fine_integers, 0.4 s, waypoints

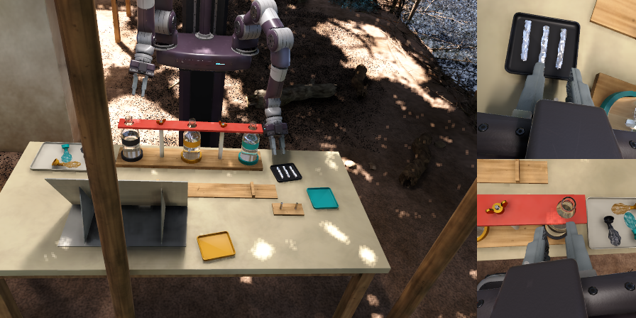R 391 -264 282, 65 -11 -75, 10 -97 22, 24. L 475 328 72, 67 15 -72, 19 -98 -2, 30. Base. Camera 1772 -53 1071, -77 13 -62, 8 99 10
39093,-26424,28238,27722,2498,10109,2384,47479,32767,7156,-28236,-2534,-11238,2964,0,0,0

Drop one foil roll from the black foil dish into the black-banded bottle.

35955,-34665,26094,29368,-2723,5260,2384,47695,32348,6966,-28222,-2570,-11689,2965,-8,-5,0
